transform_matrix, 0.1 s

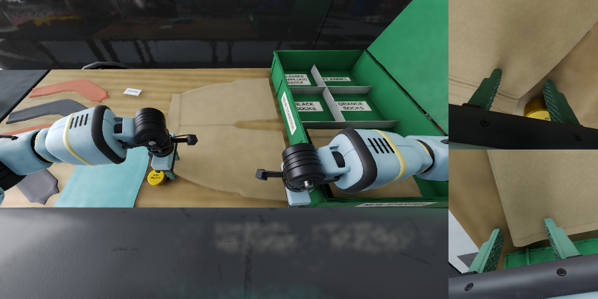R 314 -205 18, 0 -22 -98, 100 2 0, 60. L 407 172 17, 0 0 -100, -100 -2 0, 60. Base. Head 0 58. Camera 164 0 518, 53 0 -85, 0 -100 0
right matrix: -0.016 1.000 0.004 0.314 0.976 0.016 -0.216 -0.205 -0.216 0.001 -0.976 0.018; gripper: 0.060
left matrix: 0.016 -1.000 -0.001 0.407 -1.000 -0.016 -0.002 0.172 0.002 0.001 -1.000 0.017; gripper: 0.060
base: 0.000 0.000 0.000
head: 0.002 1.010

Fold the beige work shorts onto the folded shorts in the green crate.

right matrix: -0.016 1.000 0.004 0.313 0.977 0.016 -0.215 -0.205 -0.215 0.001 -0.977 0.014
left matrix: 0.016 -1.000 -0.001 0.407 -1.000 -0.016 -0.002 0.171 0.002 0.001 -1.000 0.014
